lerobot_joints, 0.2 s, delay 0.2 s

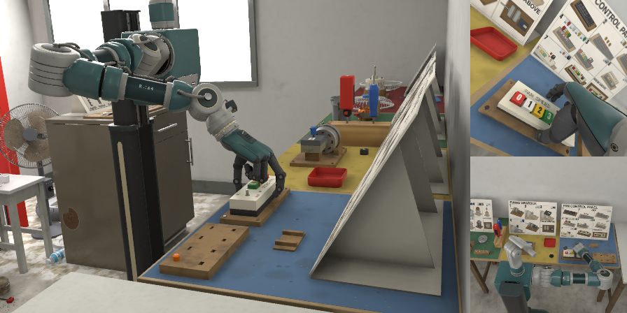R joints 43 91 -61 119 57 -43 43, 460 -355 45, 1 1 -100, 100 1 1, 71, tips 15 3 124, 24 90 125, 6 90 125, -10 40 65, -22 40 57. Torso joints 631. Camera 824 -1332 383, -38 89 -24, 92 38 -6
{"j1.pos": 43.3, "j2.pos": 90.9, "j3.pos": -60.9, "j4.pos": 119.3, "j5.pos": 56.6, "j6.pos": -43.1, "j7.pos": 43.2, "grip.pos": 74, "thumb_x.pos": 15.0, "thumb_y.pos": 3.5, "thumb_z.pos": 124.1, "index_x.pos": 23.6, "index_y.pos": 89.8, "index_z.pos": 125.3, "middle_x.pos": 6.2, "middle_y.pos": 89.8, "middle_z.pos": 125.2, "ring_x.pos": -9.9, "ring_y.pos": 40.2, "ring_z.pos": 65.3, "little_x.pos": -21.8, "little_y.pos": 39.5, "little_z.pos": 56.9, "t1.pos": 630.9}

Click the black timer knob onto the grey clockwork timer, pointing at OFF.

{"j1.pos": 44.7, "j2.pos": 91.8, "j3.pos": -59.0, "j4.pos": 120.3, "j5.pos": 60.1, "j6.pos": -45.4, "j7.pos": 41.1, "grip.pos": 50, "thumb_x.pos": 15.0, "thumb_y.pos": 16.5, "thumb_z.pos": 124.1, "index_x.pos": 23.6, "index_y.pos": 77.3, "index_z.pos": 125.3, "middle_x.pos": 6.2, "middle_y.pos": 77.9, "middle_z.pos": 125.2, "ring_x.pos": -10.0, "ring_y.pos": 39.9, "ring_z.pos": 65.1, "little_x.pos": -21.3, "little_y.pos": 39.0, "little_z.pos": 59.1, "t1.pos": 631.0}
